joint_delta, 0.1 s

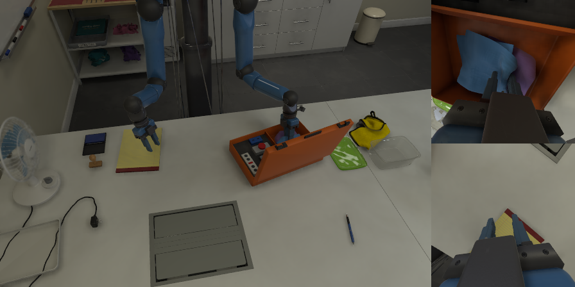R joints 18 6 111 17 -108 -57, 487 -285 160, 22 22 -95, 71 -71 0, 39. L joints 30 -1 100 4 -85 -106, 437 404 47, 24 6 -97, -94 -23 -24, 26. Torso joints 701. Base. Camera 1445 -150 1182, -67 11 -74, 17 99 0

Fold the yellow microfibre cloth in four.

L500500505500494500500
